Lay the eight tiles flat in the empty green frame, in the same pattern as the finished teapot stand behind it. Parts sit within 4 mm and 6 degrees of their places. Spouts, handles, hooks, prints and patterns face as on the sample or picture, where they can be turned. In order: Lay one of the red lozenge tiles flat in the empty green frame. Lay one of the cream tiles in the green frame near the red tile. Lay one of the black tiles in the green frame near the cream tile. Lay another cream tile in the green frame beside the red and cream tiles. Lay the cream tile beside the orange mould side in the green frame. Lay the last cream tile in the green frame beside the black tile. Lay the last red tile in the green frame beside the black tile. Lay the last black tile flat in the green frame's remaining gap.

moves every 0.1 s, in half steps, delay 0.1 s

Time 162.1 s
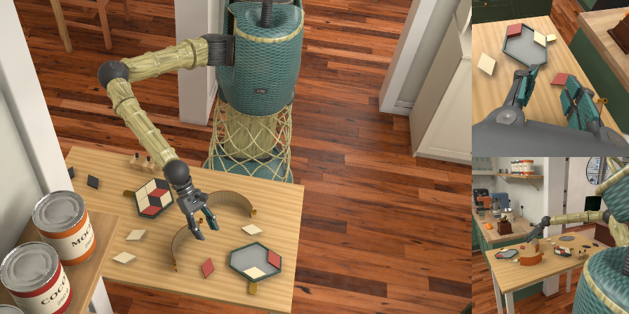C549 R491861485544573447423500436052e398798613

R409496554501514502500
R407494555500514500500
R407494555500514500500
R407498555503514500500
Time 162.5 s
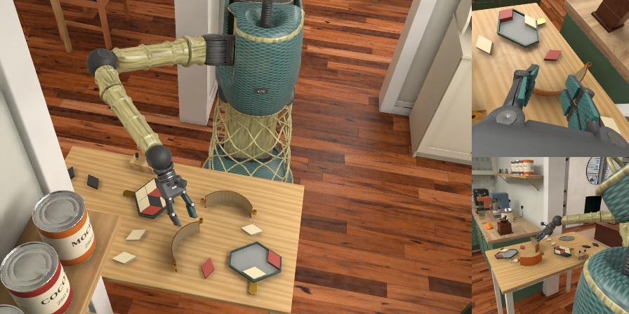C549 R470860497538572442417500445052e385799631

R409498554503512500500
R409500554500512500500
R409500554500514500500
R407502555501514502500
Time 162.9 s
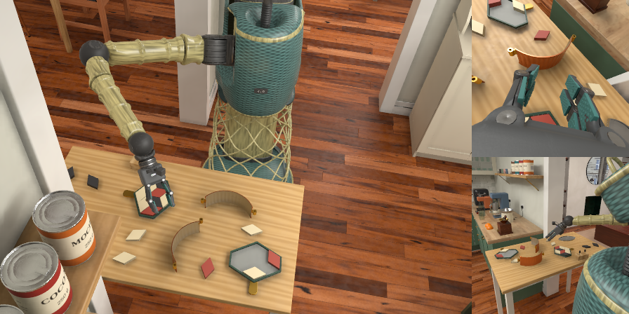C549 R450860509532572439411500453052e374805649

R409504554501514502500
R409504554500514500500
R407504555500514500500
R409506554501514502500
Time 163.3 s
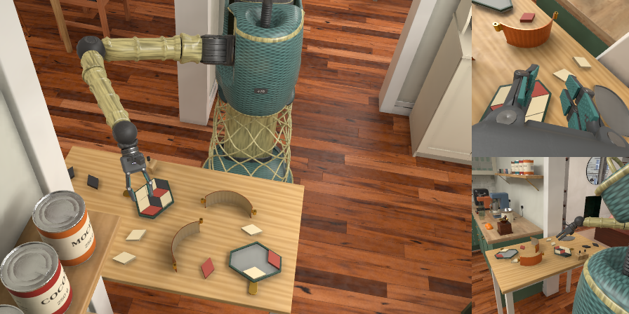C549 R430861521526572436407500463052e367814668

R410510553501514502500
R409510554500514500500
R409510554500514500500
R409512554501514502500
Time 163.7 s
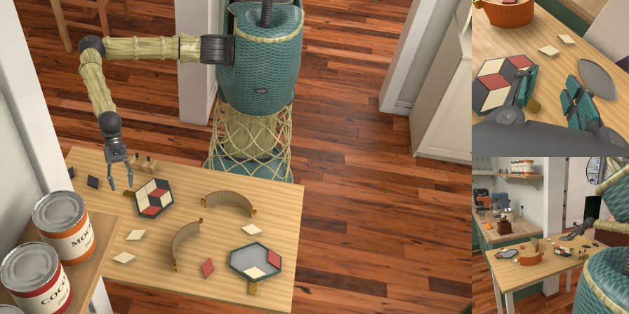C549 R412863531520572434404500472052e363824682

R410516553501514502500
R412520552500514500500
R413524551500514500500
R423528547501512502500
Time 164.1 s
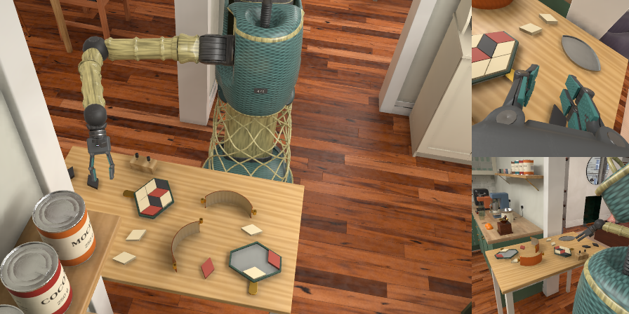C549 R390868544512572432401500483052e363840702

R437534539501510502500
R458536527500508500500
R479534515e503508518
R495524506
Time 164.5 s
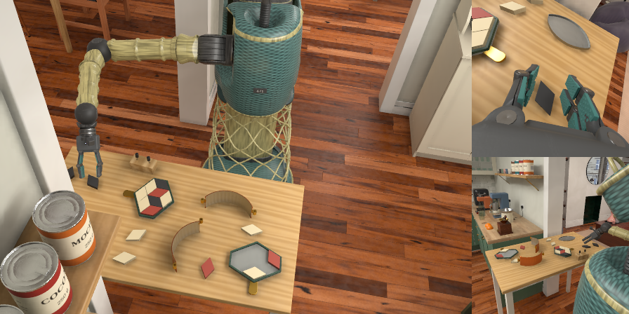C549 R379876551508572431401501488052e364846710

R504516502
R507506500
hold
hold
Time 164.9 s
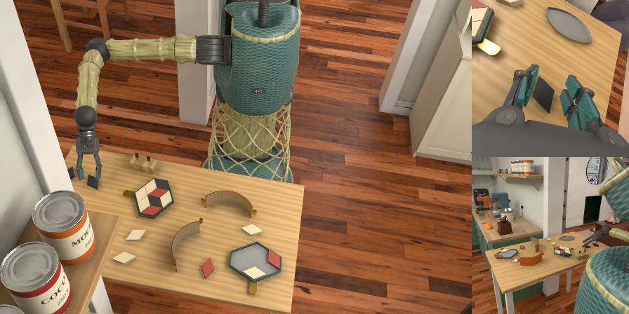C549 R378878551508572431401500488052e364846710

hold
hold
hold
hold
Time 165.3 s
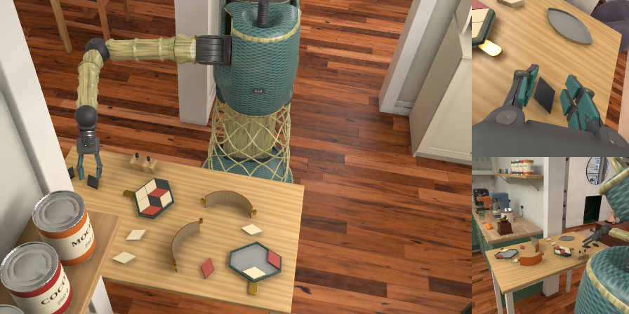C549 R379878551508572431401500488052e364845710

hold
hold
hold
R498504501
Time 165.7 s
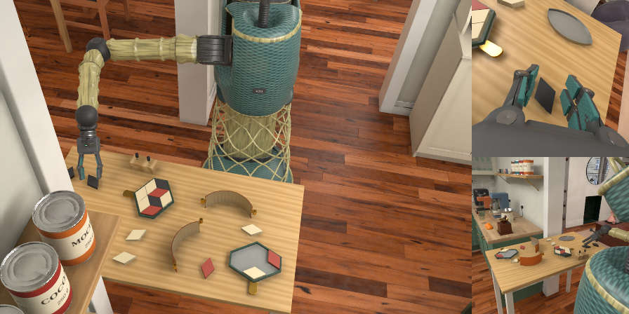C549 R379878551508572431401500488052e364846710

R498506501
hold
hold
R499502498
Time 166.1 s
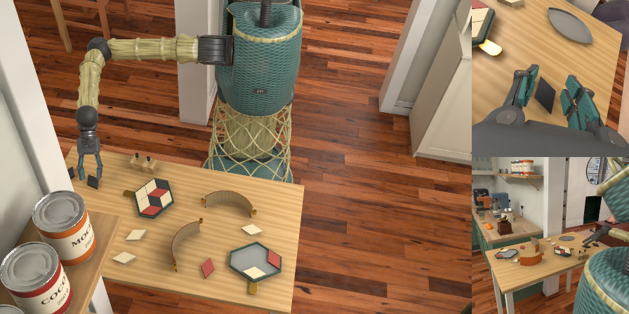C549 R379878551508572431401500488052e364846710

hold
R500502500
R501506504500502500500
R502512506500504500500
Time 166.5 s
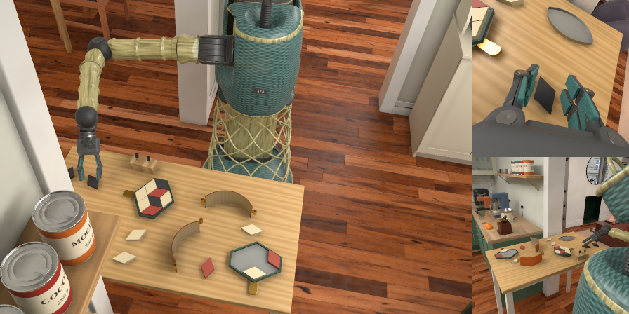C549 R379879551508572431401500489052e364846710

R502518503
R503520500
R503514500
hold
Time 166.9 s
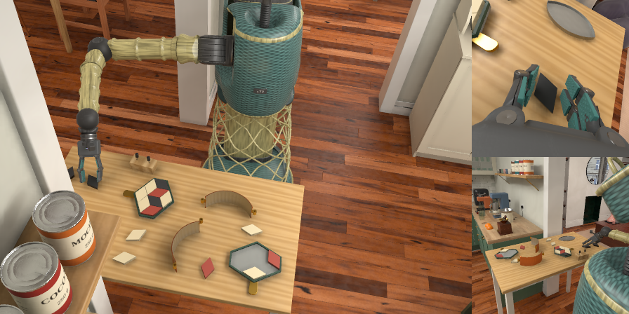C549 R379883551507572431400500490052e364846711

R504500502
hold
R504498499
R504496499501500502460
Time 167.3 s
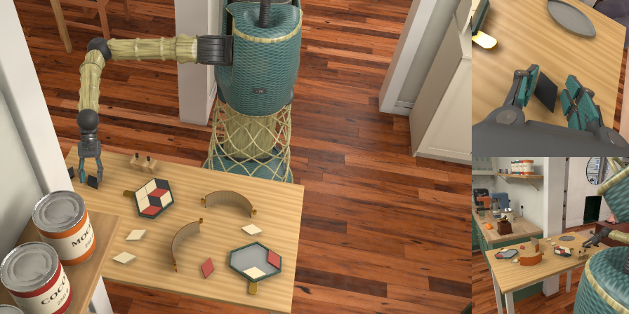C549 R379884552507572431400500490052e364846711

R504498499501500502460
R504498499500500500460
R503500500500500500490
R503500500500500500490
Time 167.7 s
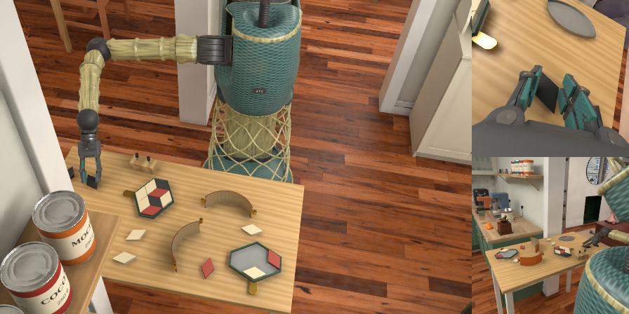C549 R379883551507573432400500490041e364846711

R503500500500500500490
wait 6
R503498500
hold
R503498500
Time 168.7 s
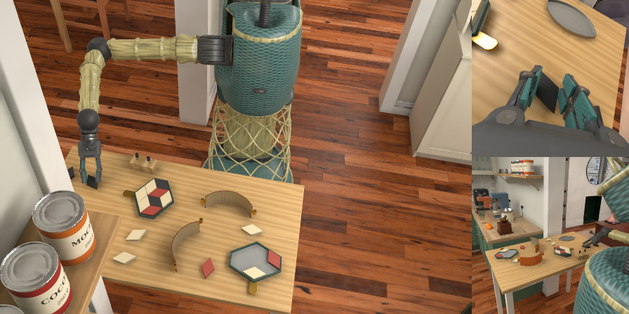C549 R379883551507573432400500490041e364846711

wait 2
R503490500
R507478500
R521466492500504500500
R539458480500510500500
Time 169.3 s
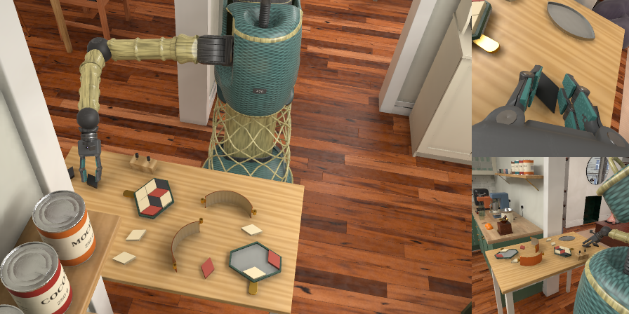C549 R380881551507572431400500490041e364846710

R564456465501514502500
R585460458501518502500
R594468453500522500500
R596474452500522500500
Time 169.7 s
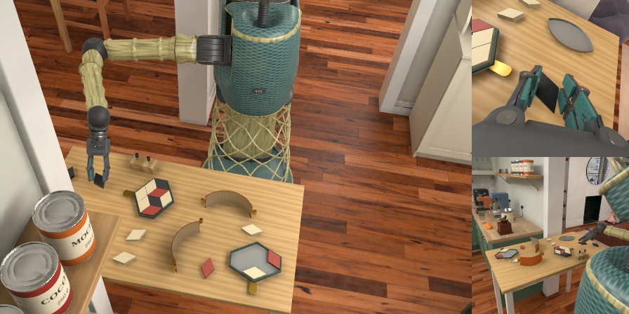C549 R391872545500573431400500500041e363839700

R596478452500520500500
R596478452500520500500
R593482452500522500500
R592482453500522500500
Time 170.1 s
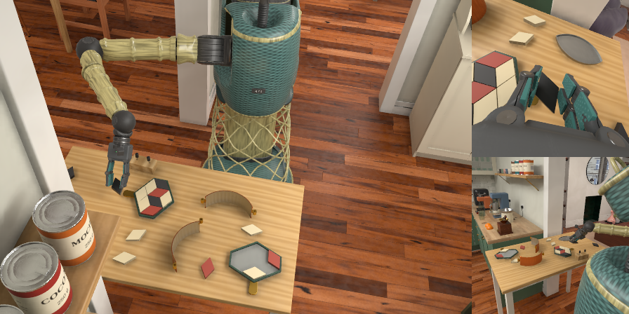C549 R414866533487572432402500519041e365819674

R589484452502522499500
R586484452502522499500
R582486453500522500500
R582486453499522498500
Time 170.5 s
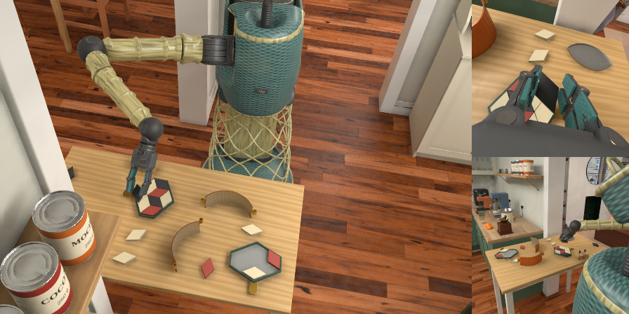C549 R434862522475572436406499535041e375803649

R589484452500522500500
R596480452500522500500e576452388
R596480452500522500500e581462392
R592486453500522500500
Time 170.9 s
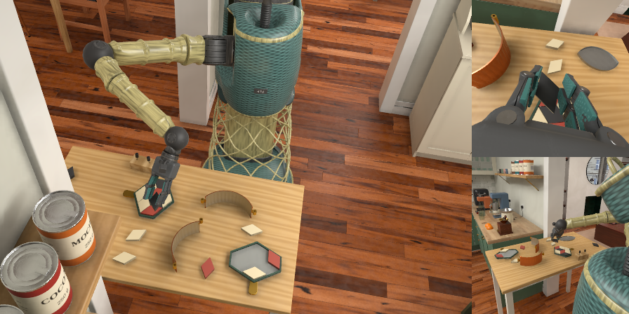C549 R450859513466572440413500549041e386794631

R590490451500520500500
R593490452500520500500
R594490453500522500500
R593494452500522500500
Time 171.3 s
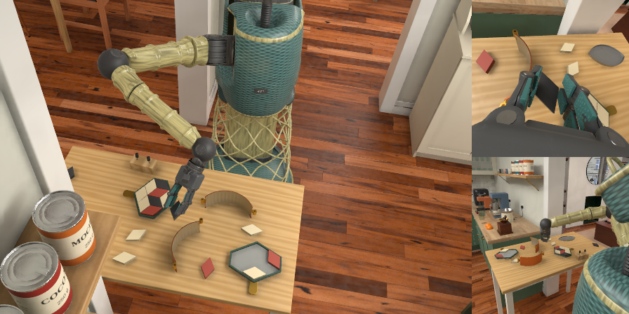C549 R473857501456573447423500564041e412786605

R592498450500522500500
R590502451500522500500
R593506452498522501500
R594510453498522501500
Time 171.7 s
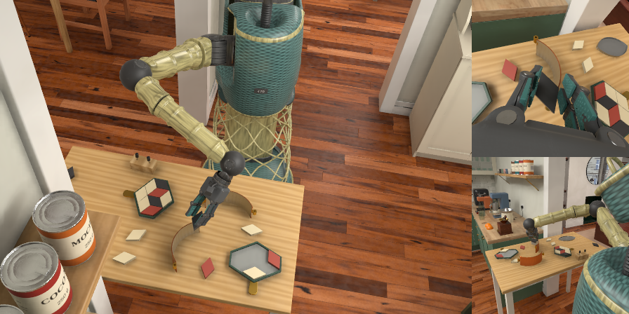C549 R490856491449573455434500575041e430785592

R592514453498520501500e614528440
R590520454500520500500
R586530455500520500500
R581536458497518500500
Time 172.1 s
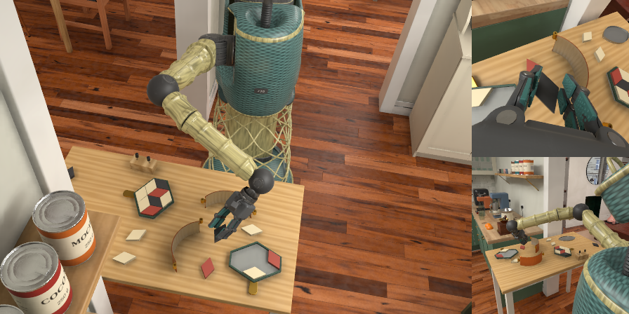C549 R512861480441573465449499586041e462792577

R565542467497514500500
R544546476498510501500
R522542487
R510534493
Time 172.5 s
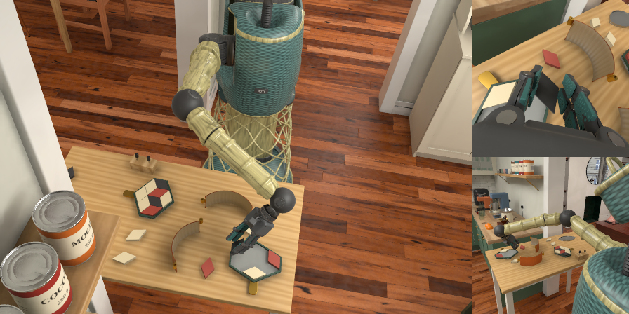C549 R525870473437572471458500591041e478801572

R502522499499500498500
R500512500
hold
hold
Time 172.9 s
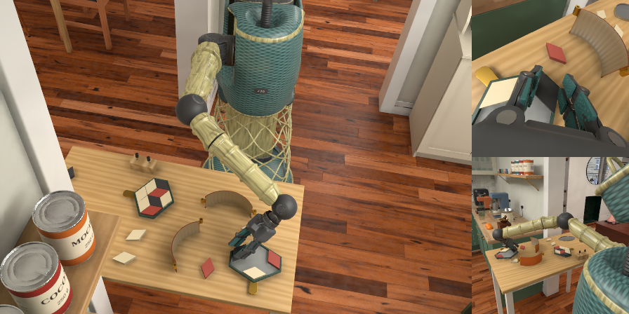C549 R526875473437572471458500591041e478803571

hold
R498500501
hold
hold
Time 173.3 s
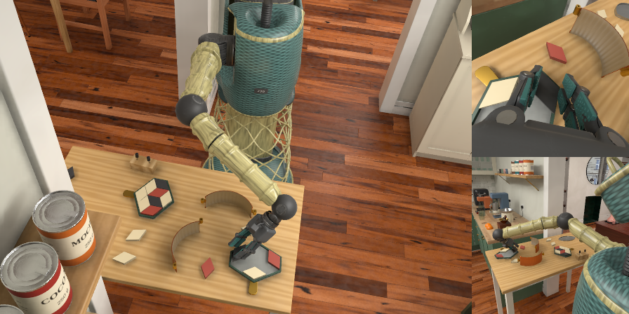C549 R526875473438572471458500591041e478803571

hold
R499502498
R498508497
R498512497
R499512498
R498512501
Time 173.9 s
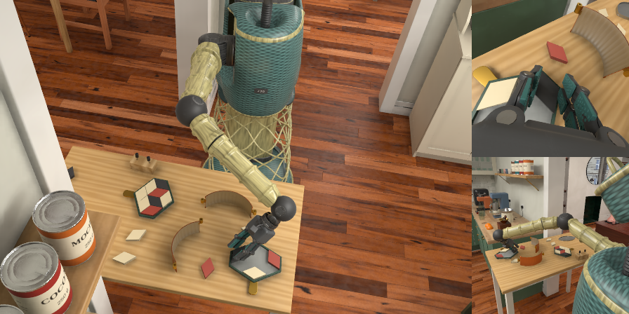C549 R525877472437572471458500591041e478804571

R497510502
R497508502
R497504502
hold
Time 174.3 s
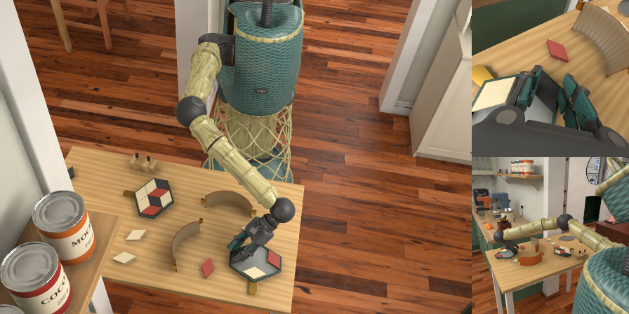C549 R524879472437572471458500591041e478805571

hold
R500500500500500500511
hold
hold
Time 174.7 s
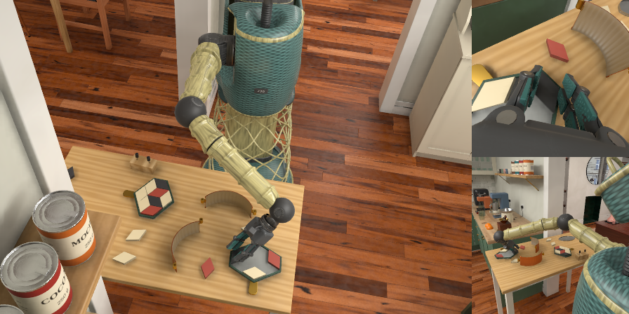C549 R524879472438572471458500591046e477805571

hold
R501496502
R501488502
R498476501
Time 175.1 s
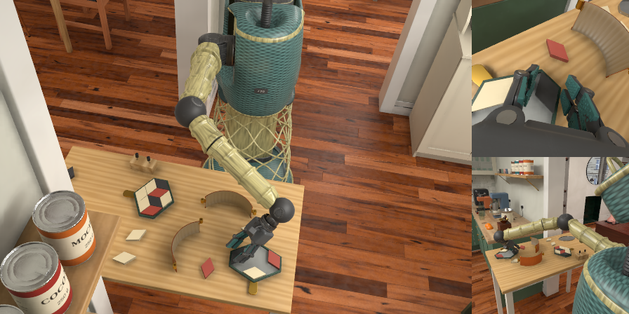C549 R524879472438572471458500591052e477805571

R487460499
R469444497501498502500
R439440496500496500500
R414450496500494500500
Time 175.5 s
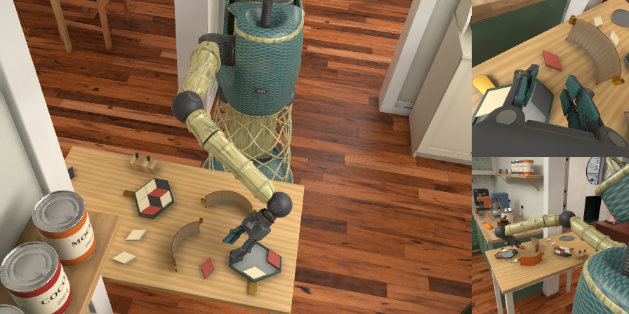C549 R517868472438572470456500590052e471798573

R399460495498494501500
R396470495498494501500
R396476495500494500500
R394482496501492502500
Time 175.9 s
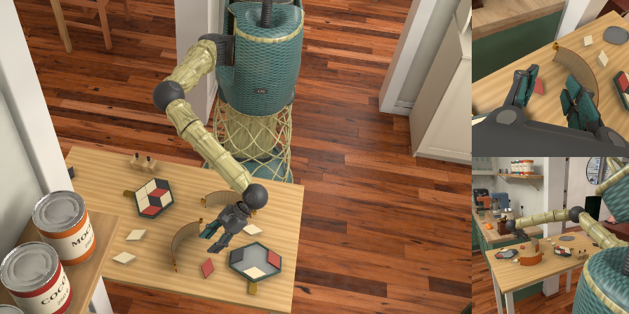C549 R495861471439572466452500588052e453793579

R392488495500492503500
R393492494498494501500
R393496494498494501500
R394502496500492500500e428508533
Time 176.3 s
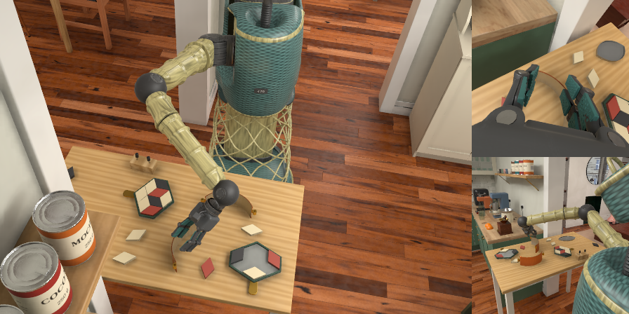C549 R472859470440571463447500585052e437791586

R392506495498492501500e430514532
R392510495498494501500
R393514494498492501500
R399520495498492501500
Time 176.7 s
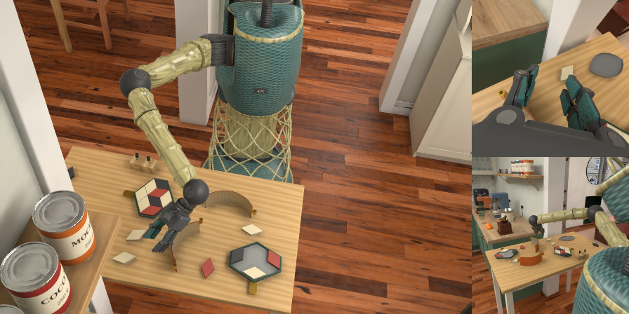C549 R448862468442571459443500582052e423794594

R399528495498494501500
R404538496500494500500
R424544497501494502500
R447546498500496503500
